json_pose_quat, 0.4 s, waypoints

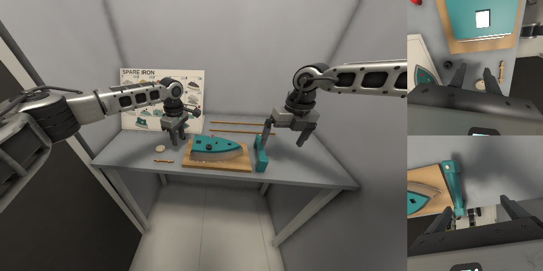R 499 -225 113, 0 0 -100, 3 -100 0, 110. L 548 150 57, -1 0 -100, -94 34 1, 40. Base. Camera 125 8 414, 79 7 -61, 9 -100 0
{"right": {"position": [0.499, -0.225, 0.113], "rotation": [0.002, 1.000, 0.016, 0.000], "gripper": 0.110}, "left": {"position": [0.548, 0.150, 0.057], "rotation": [0.002, 0.574, -0.819, -0.002], "gripper": 0.040}, "base": [0.000, 0.000, 0.000]}

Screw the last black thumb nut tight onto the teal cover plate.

{"right": {"rotation": [0.002, 1.000, 0.016, -0.001]}, "left": {"position": [0.548, 0.151, 0.057], "rotation": [0.003, 0.574, -0.819, -0.003]}, "base": [0.078, 0.000, 0.000]}
